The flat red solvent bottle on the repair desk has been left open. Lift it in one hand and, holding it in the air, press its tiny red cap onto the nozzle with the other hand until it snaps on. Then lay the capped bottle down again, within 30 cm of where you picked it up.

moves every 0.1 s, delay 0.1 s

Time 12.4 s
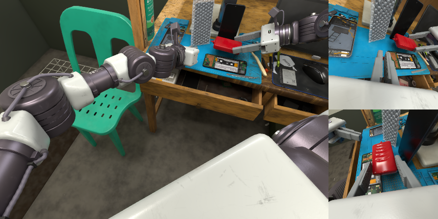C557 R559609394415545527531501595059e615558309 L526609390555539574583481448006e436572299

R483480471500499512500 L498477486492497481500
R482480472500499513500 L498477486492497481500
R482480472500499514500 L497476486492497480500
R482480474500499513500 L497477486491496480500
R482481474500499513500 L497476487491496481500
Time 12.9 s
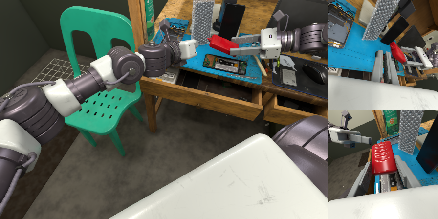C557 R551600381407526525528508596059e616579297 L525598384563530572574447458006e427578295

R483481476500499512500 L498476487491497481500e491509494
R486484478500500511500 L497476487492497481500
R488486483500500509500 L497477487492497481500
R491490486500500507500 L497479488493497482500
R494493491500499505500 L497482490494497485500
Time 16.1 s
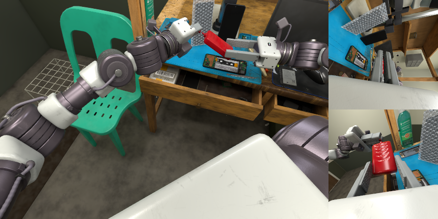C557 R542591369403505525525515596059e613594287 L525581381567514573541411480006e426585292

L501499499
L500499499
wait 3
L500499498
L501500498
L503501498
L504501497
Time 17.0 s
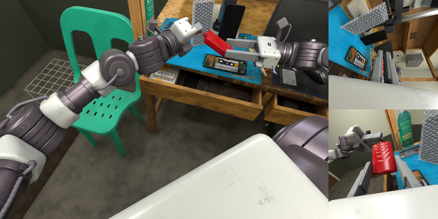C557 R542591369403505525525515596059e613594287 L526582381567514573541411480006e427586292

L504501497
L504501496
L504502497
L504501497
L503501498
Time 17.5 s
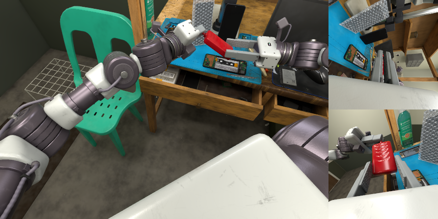C557 R542591369403505525525515596059e613594287 L528583380567514573541411480006e428586292

hold
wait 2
R498497499 L502500497
R497497499
R496496500 L504501496
R494496500501500501500 L506502496
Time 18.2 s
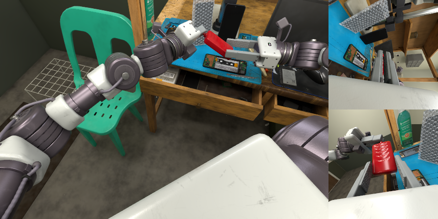C557 R542591369403506525525515596059e613594287 L528583380567514573541411480006e428587292

R493495501 L508503495
R492494501 L510504494499502500500
L511504493
R491493500 L512504493
hold
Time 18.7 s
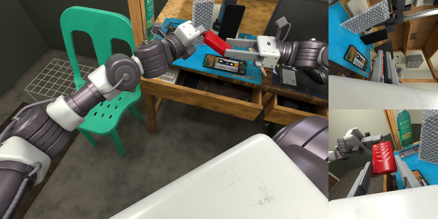C557 R542591369403506525526515595059e613594287 L527583381566514574540411481006e429587292

hold
L513504492
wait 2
R492494500 L512503493
R494495500 L510503493
R496496499 L508501494
R497497498 L505500496
R499498498 L502499497
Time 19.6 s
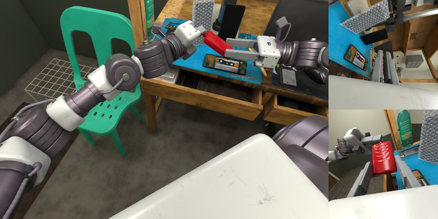C557 R542591369403506525525515596059e613594287 L528583380566514574540411481006e429587292

R500498498 L500498498
R500499498 L499498499
hold
hold
R501499498 L498498499
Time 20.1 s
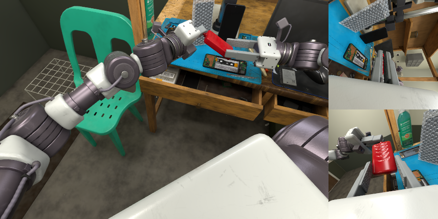C557 R542591369403505525525514596059e613594287 L528583380568515572540411480006e428586292

hold
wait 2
R500499498 L498499499501499500520
L499499499
R499498499 L500500498500500500500
R499498499
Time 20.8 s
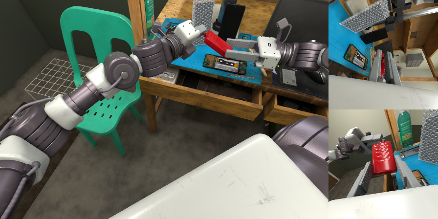C557 R542591368403505525525515596059e613594287 L528583380567514573541411480015e428587292

L500499499
hold
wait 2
L497498497
R500499499 L494497495
R502501502500500498500 L488495491
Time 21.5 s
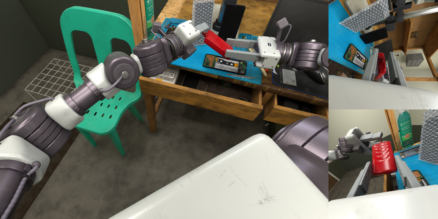C557 R542591369403505525525515596059e613594287 L527583380567514572541411480026e427587292

R505504506500500495500 L483493488
R510508513500500491500 L477491484
R515512519500501487500 L473489481
R520516525501501484500 L471487477
R523520529501501481500 L470486476
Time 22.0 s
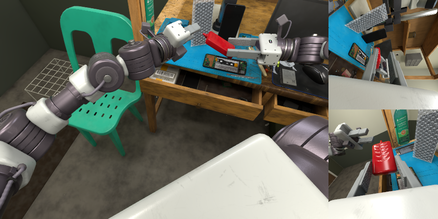C557 R546594373404514525526512596059e615587291 L519580374567514573541411480026e419587289

R525521532500501480500 L473487477
R525521532500501480500 L476489480
R523521529500501483500 L483491485
R520521526501501486500 L488494489
R515519519501501491500 L494496494
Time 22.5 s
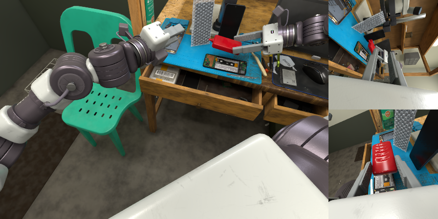C557 R557604388413542525529503596059e617563305 L507575365567514573541411480026e406586284

R512516515501502495500
R507514509500501497500
R504513505
R499514502
R498512501
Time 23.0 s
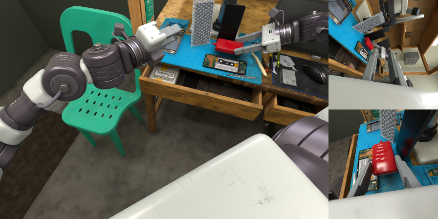C557 R563614396418551526530500595059e612547314 L506574364567514572541411480026e405585283

R499509499
R499504497
R500501497
hold
hold
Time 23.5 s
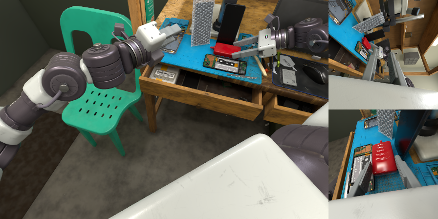C557 R562618397418550526530500595059e611549316 L506574364567514572541411480026e405585283

hold
hold
R499497496500500500510
R499497496500500500507
hold
hold
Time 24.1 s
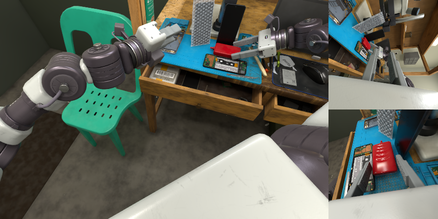C557 R563618397418550526530500595066e611549316 L506574364567514572541411480026e405585283

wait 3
R501497497
R503495496
R508490495
R511485494
R512482492e509504488
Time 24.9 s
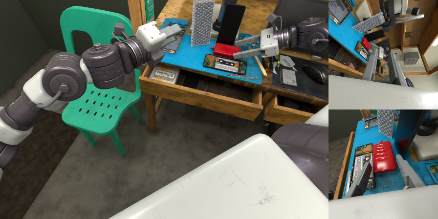C557 R565616396418550526531500595066e612548314 L506574364567514572540411480026e405585283

R509481491
R507480490
R507479489
R508475487
R508471485
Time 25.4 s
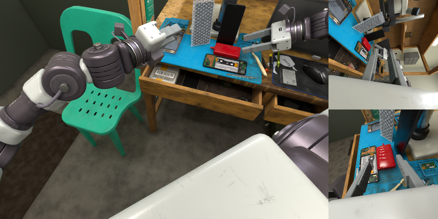C557 R570607394418550527531500595066e615553310 L506574364567514572540411480026e405585283

R506473486
R504480488
R502489493
R500495495
hold
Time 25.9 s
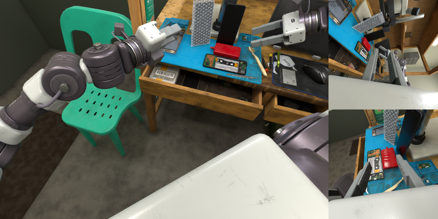C557 R572599391418550526531500595066e615554310 L506574364567514572540411480026e405585283

hold
hold
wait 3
R499498496
hold
hold
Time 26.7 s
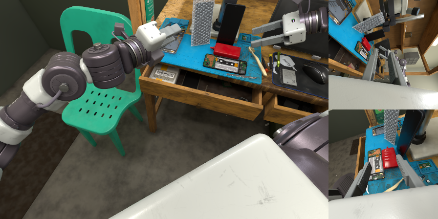C557 R572599390418550526530500595066e615555310 L506574364567514572540411480026e405585283

hold
hold
hold
hold
hold
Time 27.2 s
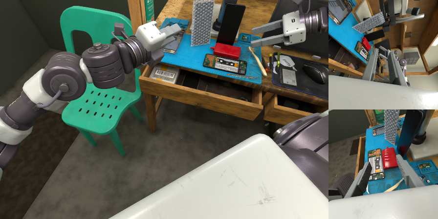C557 R572599390418550526530500595066e615555310 L506574364567514572541411480026e405585283

hold
hold
hold
hold
hold
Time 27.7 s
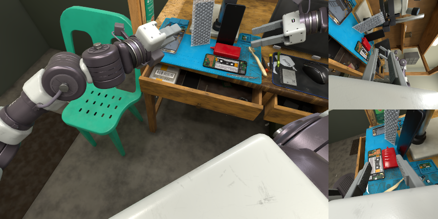C557 R572599390418550526530500595066e615555310 L506574364567514572541411480026e405585283

done
